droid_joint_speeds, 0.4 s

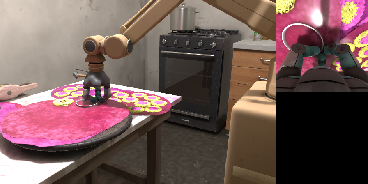R joints -13 62 130 0 90 123, 693 147 757, 0 0 -100, -35 -94 0, 14, tips 0 -18 109, 15 8 111, -14 8 112. Torso joints 26. Camera -3 901 1095, 53 -80 -29, -83 -55 0

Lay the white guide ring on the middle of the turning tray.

[0.00, 0.00, 0.00, 0.00, 0.00, 0.00, 0.99, 0.000, 0.015, -0.001, -0.009, -0.006, -0.005, 0.006, -0.003, -0.005, 0.000]
